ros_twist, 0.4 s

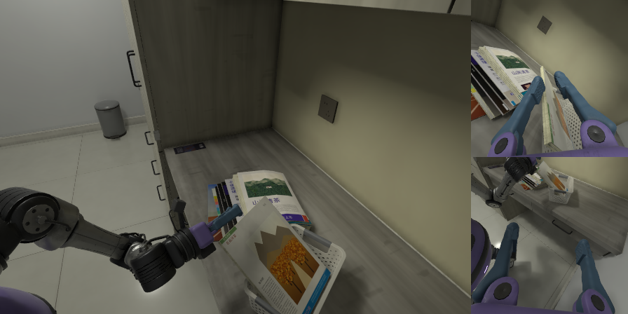R 425 -70 227, 13 89 -44, 97 -21 -14, 100. L 406 489 198, 41 91 -1, 59 -26 76, 19. Camera 580 86 656, -31 77 -56, 93 38 0

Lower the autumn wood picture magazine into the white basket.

right_twist: {linear: {x: 0.000, y: 0.000, z: 0.000}, angular: {x: 0.00, y: 0.00, z: 0.00}}
right_gripper: {position: 0.100}
left_twist: {linear: {x: -0.033, y: 0.011, z: 0.015}, angular: {x: 0.00, y: 0.00, z: 0.00}}
left_gripper: {position: 0.019}
